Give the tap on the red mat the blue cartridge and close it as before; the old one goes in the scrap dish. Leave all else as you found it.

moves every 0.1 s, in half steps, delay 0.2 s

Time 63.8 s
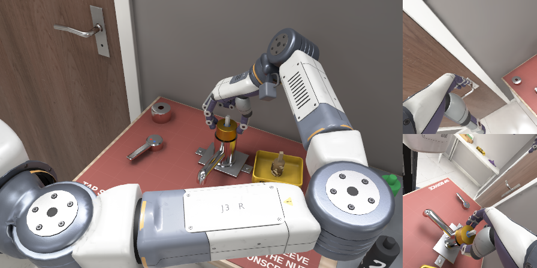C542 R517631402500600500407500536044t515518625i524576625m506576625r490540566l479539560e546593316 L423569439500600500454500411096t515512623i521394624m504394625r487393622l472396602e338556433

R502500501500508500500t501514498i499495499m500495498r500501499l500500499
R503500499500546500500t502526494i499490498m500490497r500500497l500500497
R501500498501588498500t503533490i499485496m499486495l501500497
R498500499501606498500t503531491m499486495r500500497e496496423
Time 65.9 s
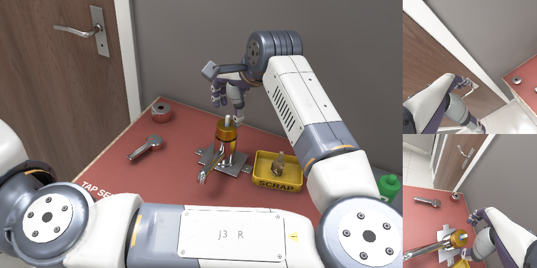C542 R517619402500600501463499593064t512507624i525586626m506586625r491540562l479539556e545590302 L423569439500600500454500411096t515512623i521394624m504394625r487393622l472396602e338556433

R437446561498494499500r500500502
R428470572500494500500r500500502l500500502
R424492574500494500500e484466588
R424510574500494500500e481472586
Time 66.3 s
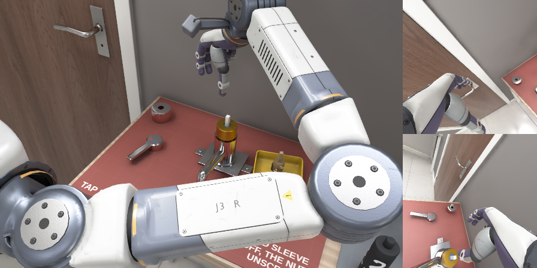C542 R505605414500600500460500592068t515505624i524588625m506588625r490540565l478539558e543580319 L423569439500600500454500411096t515512623i521394624m504394625r487393622l472396602e338556433

R428526572502494501500l501500501e479484582
R429542570502494501500e478496579
R435558565502494501500
R440570556500494500500
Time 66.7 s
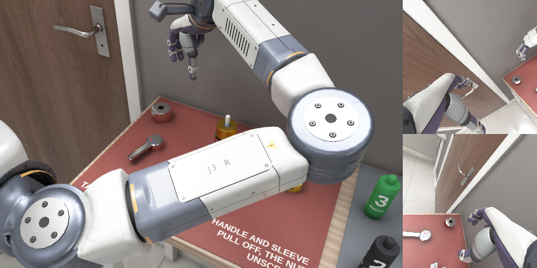C542 R490610429500600500456500590068t515505624i524588625m506588625r490540566l479539559e539576336 L423569439500600500454500411096t515512623i521394624m504394625r487393622l472396602e338556433

R452584547500494500500
R461592536503494499500e486528546
R472598527503494499500
R482596517502492501500
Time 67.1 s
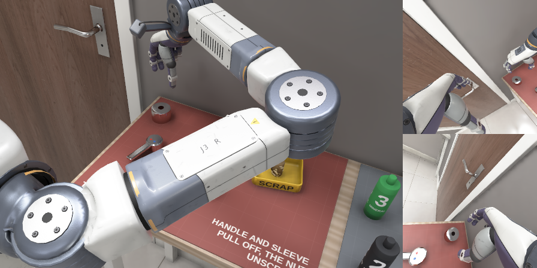C542 R480624438500600499452501588068t515505624i524588625m506588625r490540566l479539559e536579347 L423569439500600500454500411096t515512623i521394624m504394625r487393622l472396602e338556433

R492582509
R497560505500494500500
R499530502
hold
